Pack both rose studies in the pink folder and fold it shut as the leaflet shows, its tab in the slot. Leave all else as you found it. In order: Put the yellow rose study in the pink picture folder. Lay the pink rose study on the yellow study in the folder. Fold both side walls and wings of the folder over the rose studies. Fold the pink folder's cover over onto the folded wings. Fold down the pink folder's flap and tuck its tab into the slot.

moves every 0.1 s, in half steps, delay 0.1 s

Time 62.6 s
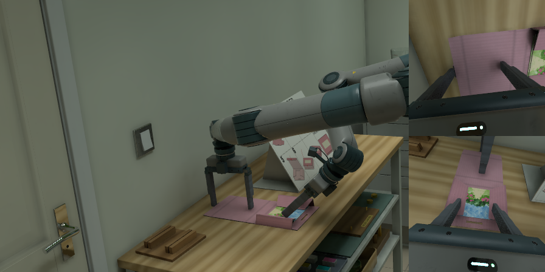C516 R550696685438570537552501585086e602614736 L505701714502600497587497452128e525611636

L507478496464502518500
L507472496459502521500
L509466495457502522500
L510458493458506523500
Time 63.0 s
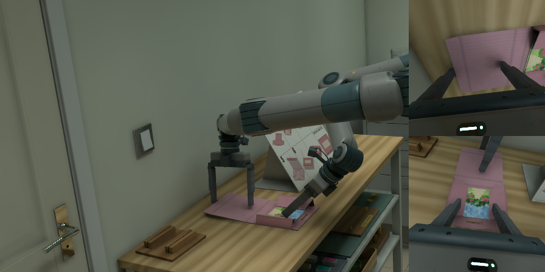C516 R550696685439570537552501585086e602614736 L505698713492597478588496452128e530608647

L511452490462510522500
L512446485478514514500
L514442484496516500500
L519434479516514487500e438448431
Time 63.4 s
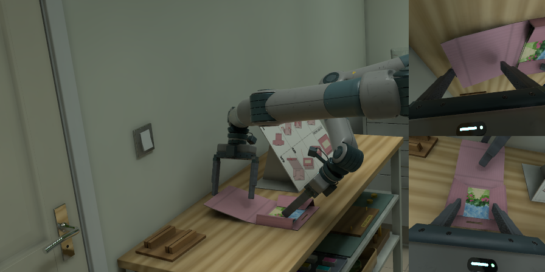C516 R550696685439570537552501585086e602614736 L506691712480590462585497448128e538605659

L528426477529508478500e423444400
L542416472536504473500e420440377
L557408467538500469500
L574404460538496469500
